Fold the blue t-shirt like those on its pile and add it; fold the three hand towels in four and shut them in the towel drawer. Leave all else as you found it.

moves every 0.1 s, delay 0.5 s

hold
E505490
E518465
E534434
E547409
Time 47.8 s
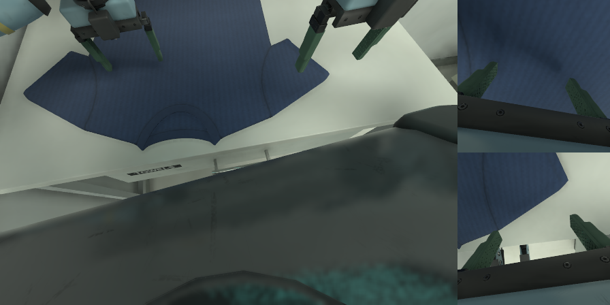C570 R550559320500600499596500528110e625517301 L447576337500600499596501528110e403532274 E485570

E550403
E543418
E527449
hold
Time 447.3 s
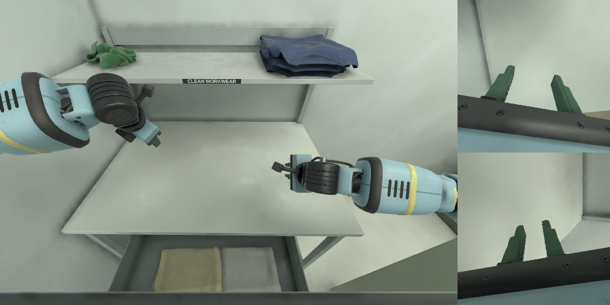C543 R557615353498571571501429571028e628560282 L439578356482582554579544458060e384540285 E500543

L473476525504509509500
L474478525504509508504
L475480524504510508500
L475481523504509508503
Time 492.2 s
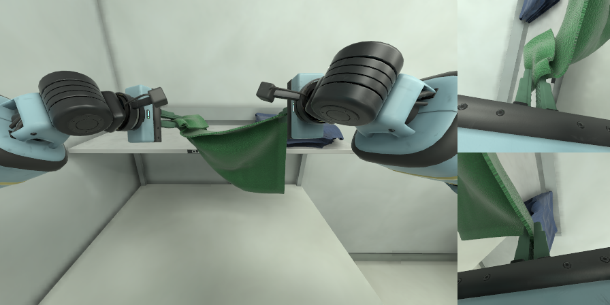C523 R536518356494535593495407535003e607537294 L471525362541530586505593464009e386541284 E500523

R497485505500494487500 L507514495498494487500
R496484505500494487500 L509513495499494486500e505513505
R495483505500493486500 L509514495499493486500
R495483504500493485500 L509512495498493486500
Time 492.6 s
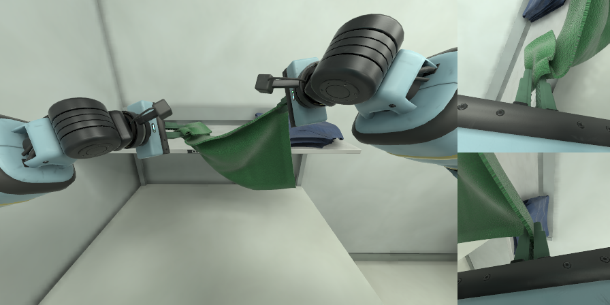C523 R535512358492537592477409535003e605532294 L473531360539525589523590464009e386547284 E500523

R495483505500493485500 L510510495498493485500
R494483505500493486500 L511508494499493485500
R494483504500494486500 L511506494498494485500
R493483504500495485500 L511504495497495486500
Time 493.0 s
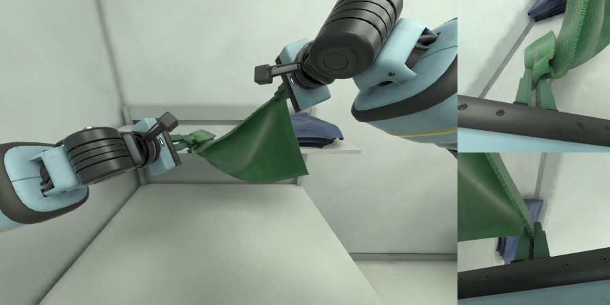C523 R533505360491539591456416532003e602525293 L477537358534520592544583466008e389553287 E500523

R493483504500496485500 L511504495496497486500
R492484503499496486500 L513503495495498486500
R491484503499497486500 L514503495494499486500
R491485503500497487500 L514502495495499487500
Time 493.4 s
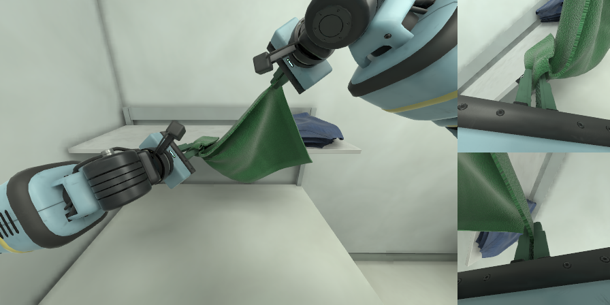C523 R531499362490541590437427527003e599520293 L481541356529515594562572469008e393559290 E500523

R490486502500497487500 L513502495495499488500e513506506
R489487502500498488500 L513501496495499488500e513504506
R489487501500498490500 L513501496496499489500
R490489501500498491500 L512501496496499490500
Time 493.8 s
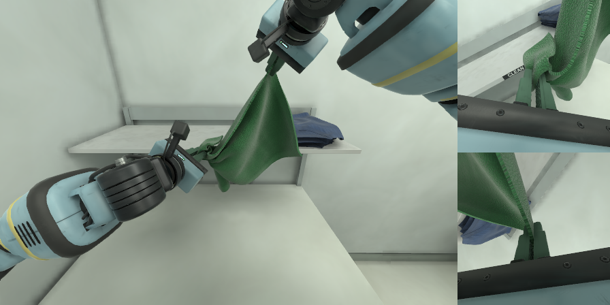C523 R527490364494544589420445522003e590511292 L488542353529516594579552467008e402565294 E500523

R492490501500499491500 L511501497497500491500
R493492501500499492500 L510501497497500493500
R493493501500499494500 L508500498498500494500
R495494501500499495500 L506499498498500495500
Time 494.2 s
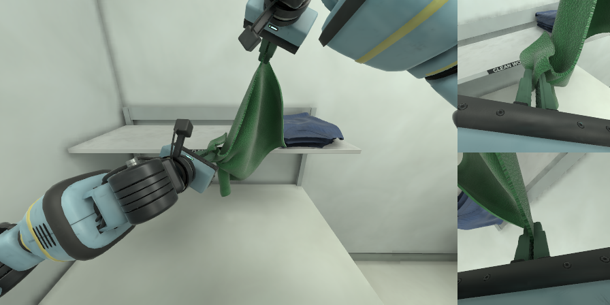C523 R523485365498545589411459519003e583507291 L493543351530517594586537465008e406567296 E500523

R497496501500499496500 L505500498498500496500
R498498500
hold
hold
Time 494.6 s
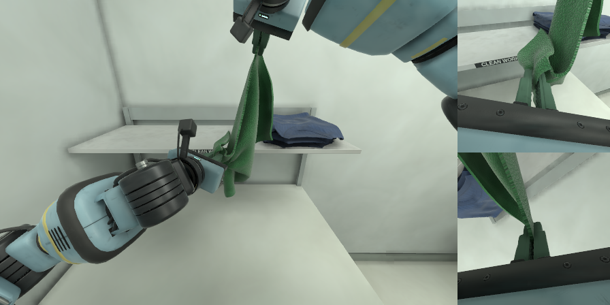C523 R519481365502545589406470517003e576502289 L497543350532518593590524465008e412570298 E500523

hold
hold
hold
hold
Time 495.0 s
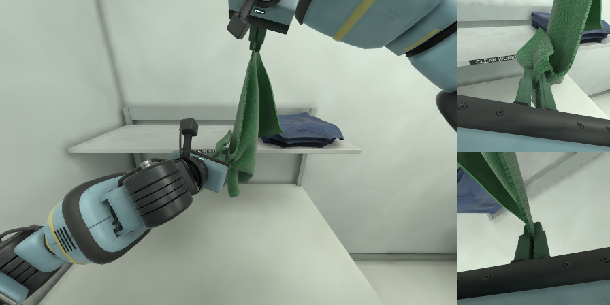C523 R518480365503545589405474517003e572501288 L499543349532518593591519464008e414571299 E500523

hold
hold
hold
hold
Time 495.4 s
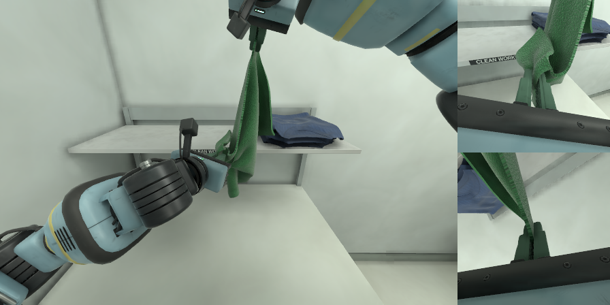C523 R518480365503545589405474517003e573501288 L499543349533518593591519464008e414571299 E500523

hold
hold
hold
hold
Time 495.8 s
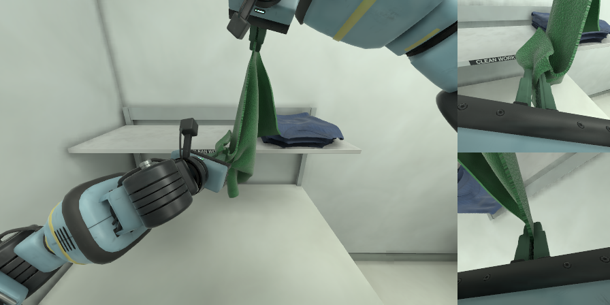C523 R518480365503545589405474517003e573501288 L499543349533518593591519464008e414571299 E500523

hold
hold
hold
hold
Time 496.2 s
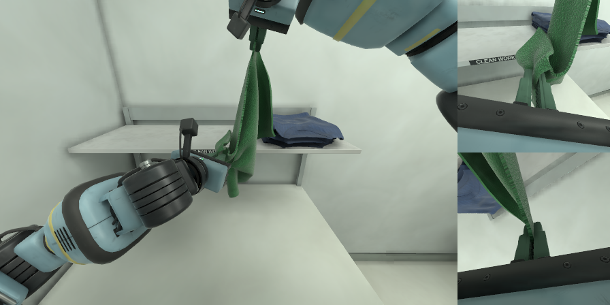C523 R518480365503545589405474517003e573501288 L499543349533518593591519464008e414571299 E500523

L500500500500500500522
hold
hold
hold
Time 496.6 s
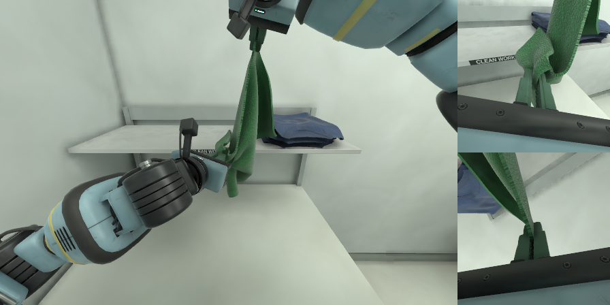C523 R518480365503545589405474517003e573501288 L499543349533518593591519464008e414571299 E500523

L500500500500499500525
hold
hold
hold
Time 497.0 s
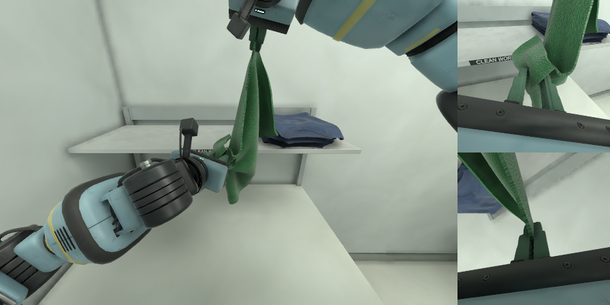C523 R518480365503545589405474517003e573501288 L499543349533518593591520464030e414571299 E500523

L499500499
L497500497
L495501494
L492501491
